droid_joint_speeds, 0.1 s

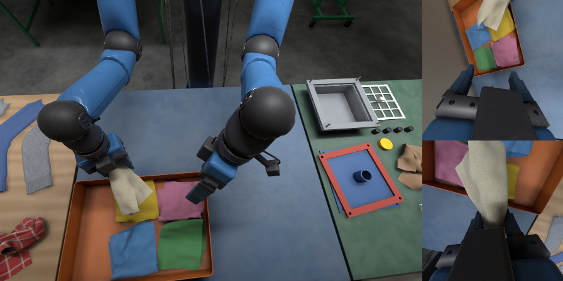R joints 2 26 89 5 -108 -31, 607 -217 169, 14 8 -99, 52 -86 0, 45. L joints -12 37 88 20 -102 -95, 658 13 280, 27 -40 -88, -84 35 -42, 80. Torso joints 730. Base. Camera 738 10 704, -39 5 -92, 0 100 6

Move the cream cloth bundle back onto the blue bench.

[-0.15, -0.22, 0.27, 0.01, -0.07, -0.15, 0.55, 0.15, -0.19, 0.23, 0.04, -0.19, -0.25, 0.15, 0.000, 0.000, 0.000, 0.00]
